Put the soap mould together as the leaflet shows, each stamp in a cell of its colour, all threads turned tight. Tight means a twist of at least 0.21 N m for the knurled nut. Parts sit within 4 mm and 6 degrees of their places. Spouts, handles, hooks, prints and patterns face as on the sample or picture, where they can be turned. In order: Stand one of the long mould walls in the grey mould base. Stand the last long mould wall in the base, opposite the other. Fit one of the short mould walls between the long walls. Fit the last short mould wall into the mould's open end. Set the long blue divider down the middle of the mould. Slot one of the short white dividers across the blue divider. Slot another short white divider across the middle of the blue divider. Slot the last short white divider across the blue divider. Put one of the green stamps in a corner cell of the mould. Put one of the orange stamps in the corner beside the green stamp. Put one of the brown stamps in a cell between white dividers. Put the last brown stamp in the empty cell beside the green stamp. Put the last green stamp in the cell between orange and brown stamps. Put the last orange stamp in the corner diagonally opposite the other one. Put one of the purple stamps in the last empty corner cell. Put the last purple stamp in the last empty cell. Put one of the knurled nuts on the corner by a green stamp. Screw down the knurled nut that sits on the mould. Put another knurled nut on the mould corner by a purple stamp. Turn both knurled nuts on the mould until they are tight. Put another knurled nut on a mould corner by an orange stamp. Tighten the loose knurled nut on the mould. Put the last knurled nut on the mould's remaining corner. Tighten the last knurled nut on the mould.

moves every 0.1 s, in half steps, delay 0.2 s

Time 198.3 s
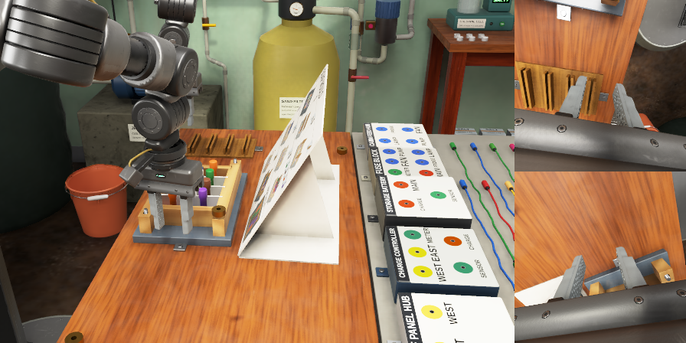C527 R455634450501600499404501527044e438537402 L447632572500600500401500517038e447527620

R433498413500426502500 L503496538e480504537
R435500412500428500500 Le491506516
R435500412500426500500
R435502412500428500500 L500500498
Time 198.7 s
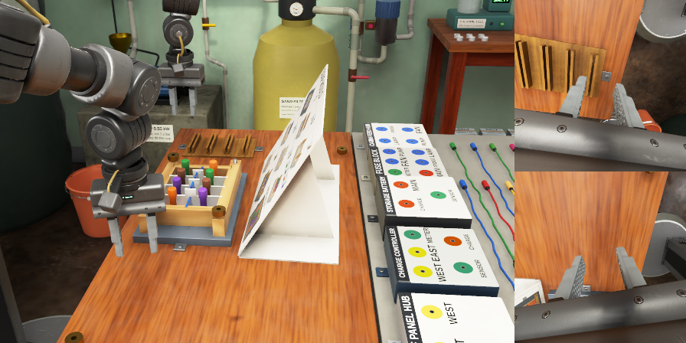C527 R442634433500600500403500477044e424535386 L448631584500600500401500517038e440526633

R435500414498428500500
R437500420498432500500
R448498432498440500500
R459500446500454500500
